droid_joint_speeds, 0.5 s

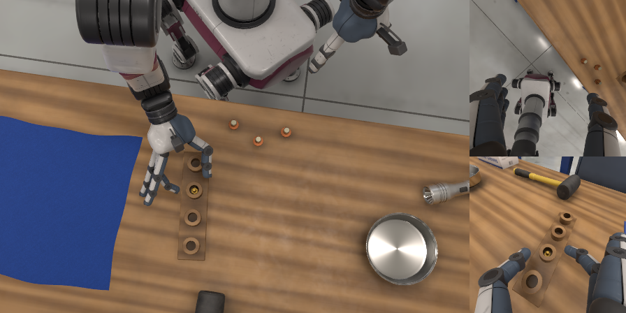R joints 127 31 -24 130 -25 64 81, 455 -472 905, 77 -18 -61, -15 -98 10, 55, tips 0 -38 145, 23 99 132, 0 35 146, -23 99 132. L joints 117 0 74 88 116 76 -9, 451 -90 1065, 0 0 -100, 0 -100 0, 126, tips 0 76 145, 23 -74 147, 0 -74 147, -23 -74 147. Torso joints 241. Camera 653 -510 1918, -17 14 -98, 60 80 1

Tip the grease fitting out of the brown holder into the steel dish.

[-0.17, 0.05, 0.12, -0.15, 0.03, 0.00, -0.02, 0.56, 0.000, 0.000, 0.000, 0.000, 0.000, 0.000, 0.000, 0.000, 0.000, 0.000, 0.000, 0.000, 0.00, 0.00, 0.00, 0.00, 0.00, 0.00, 0.00, 0.00, 0.000, 0.000, 0.000, 0.000, 0.000, 0.000, 0.000, 0.000, 0.000, 0.000, 0.000, 0.000, 0.000]
